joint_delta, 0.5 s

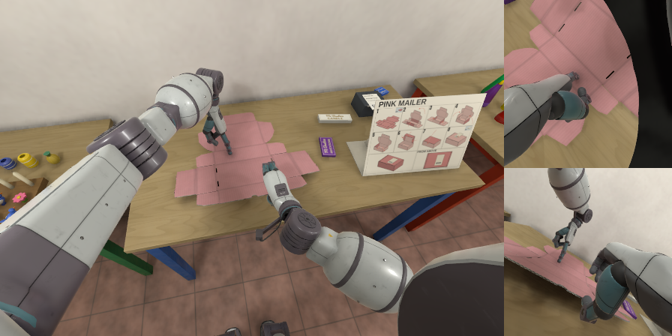R joints 1 39 -38 129 -37 -55 67, 492 -132 879, 55 1 -84, 83 3 55, 47, tips 19 21 140, 24 97 141, 6 80 133. L joints 73 2 -66 32 58 -93 -72, 776 91 843, -6 67 -74, 26 73 64, 0, tips 43 -102 107, 37 -181 115, 8 -50 80. Torso joints 561. Base. Head -9 54. Camera 107 -12 1532, 58 -9 -81, -16 -99 0

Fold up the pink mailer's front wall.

R600497513531582455437499t501503499i499499500m500507510 L501486476481475503507500t500500500i499514515m500500500 B500500500
